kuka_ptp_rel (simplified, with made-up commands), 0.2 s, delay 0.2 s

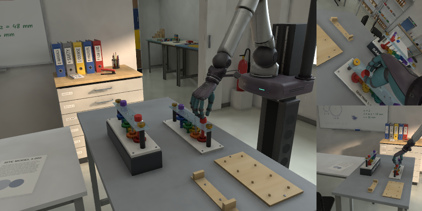R joints -18 29 -3 116 -3 -2 4, 531 135 135, 2 -1 -100, 97 23 1, 21, tips 15 30 124, 21 65 125, 4 66 125, -13 63 122, -28 65 109. Torso joints 754. Base. Camera 1120 941 532, -40 -85 -34, -90 43 -4

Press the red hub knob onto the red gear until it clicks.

PTP_REL {A1 -0.07, A2 1.65, A3 -0.08, A4 0.01, A5 0.10, A6 -1.64, A7 0.02}
GRIP(12.5)
SET_thumb({thumb_x 0.0, thumb_y 1.3, thumb_z 0.0})
SET_index({index_x 0.0, index_y 2.1, index_z 0.4})
SET_middle({middle_x 0.0, middle_y -1.7, middle_z 0.0})
SET_ring({ring_x -0.1, ring_y -1.6, ring_z 0.2})
